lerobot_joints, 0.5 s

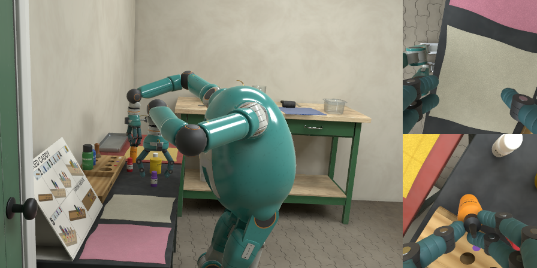R joints 54 100 -54 106 98 -74 -93, 390 -468 914, 0 1 -100, -43 90 0, 6, tips 0 -13 144, 12 16 146, -12 4 144. L joints 78 61 -55 128 -90 98 83, 356 157 960, 1 0 -100, 100 -1 1, 69, tips 0 44 145, 12 -42 146, -12 -42 146. Torso joints 468. Base. Camera 548 1706 1461, -22 -95 -22, -98 21 5
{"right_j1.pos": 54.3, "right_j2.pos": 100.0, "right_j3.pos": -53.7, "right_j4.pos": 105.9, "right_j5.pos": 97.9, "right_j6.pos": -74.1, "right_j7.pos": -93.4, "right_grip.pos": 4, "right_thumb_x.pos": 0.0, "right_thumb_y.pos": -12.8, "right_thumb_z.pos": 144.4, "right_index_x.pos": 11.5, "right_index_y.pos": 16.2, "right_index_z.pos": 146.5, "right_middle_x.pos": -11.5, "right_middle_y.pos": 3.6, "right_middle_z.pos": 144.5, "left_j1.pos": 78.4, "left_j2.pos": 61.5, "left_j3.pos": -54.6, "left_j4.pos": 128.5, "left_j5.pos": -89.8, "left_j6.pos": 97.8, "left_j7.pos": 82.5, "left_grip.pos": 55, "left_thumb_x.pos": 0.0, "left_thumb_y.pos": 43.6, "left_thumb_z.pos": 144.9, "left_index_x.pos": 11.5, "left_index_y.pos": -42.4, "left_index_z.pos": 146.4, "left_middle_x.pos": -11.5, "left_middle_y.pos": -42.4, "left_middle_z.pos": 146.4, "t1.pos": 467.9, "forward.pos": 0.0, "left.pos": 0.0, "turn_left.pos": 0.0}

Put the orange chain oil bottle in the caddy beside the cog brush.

{"right_j1.pos": 66.8, "right_j2.pos": 88.0, "right_j3.pos": -52.6, "right_j4.pos": 90.2, "right_j5.pos": 95.8, "right_j6.pos": -88.4, "right_j7.pos": -96.2, "right_grip.pos": 0, "right_thumb_x.pos": 0.0, "right_thumb_y.pos": -0.5, "right_thumb_z.pos": 139.4, "right_index_x.pos": 11.5, "right_index_y.pos": 0.2, "right_index_z.pos": 140.8, "right_middle_x.pos": -11.5, "right_middle_y.pos": -0.4, "right_middle_z.pos": 143.1, "left_j1.pos": 78.4, "left_j2.pos": 61.5, "left_j3.pos": -54.5, "left_j4.pos": 128.5, "left_j5.pos": -89.8, "left_j6.pos": 97.7, "left_j7.pos": 82.5, "left_grip.pos": 55, "left_thumb_x.pos": 0.0, "left_thumb_y.pos": 44.4, "left_thumb_z.pos": 145.6, "left_index_x.pos": 11.5, "left_index_y.pos": -42.9, "left_index_z.pos": 146.2, "left_middle_x.pos": -11.5, "left_middle_y.pos": -42.9, "left_middle_z.pos": 146.2, "t1.pos": 467.9, "forward.pos": 0.0, "left.pos": 0.0, "turn_left.pos": 0.0}
